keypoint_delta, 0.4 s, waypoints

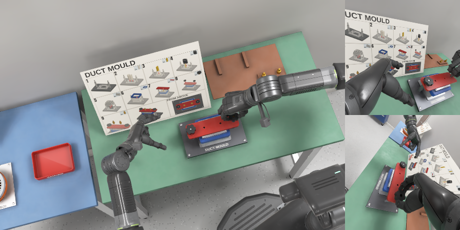R 67 1506 533, -1 100 1, -100 -1 -3, 26, tips 15 24 124, 23 66 125, 7 64 126, -10 43 56, -22 42 51. L -190 1500 480, 72 67 18, 24 0 -97, 96, tips 15 11 123, 24 -102 125, 6 -105 125, -10 -40 66, -21 -39 59. Base. Camera 1641, -9 94 34, 100 10 0

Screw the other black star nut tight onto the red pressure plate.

R500511500486501498515501502t501518495i500493498m499488495r500500500l500500500 L500500500499500504501500495t500500501i499499499r500500500l500500500 B500500500
